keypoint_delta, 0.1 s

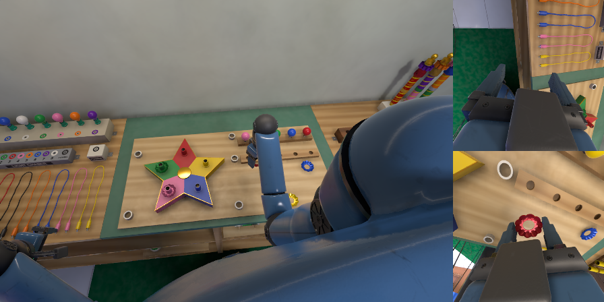R 127 730 448, 1 100 3, 78 -2 62, 55. L -536 659 100, -33 91 24, 14 -20 97, 94. Base. Camera 1618, 0 83 56, 100 0 0

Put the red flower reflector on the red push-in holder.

R442497515502499501495501496 L500500500
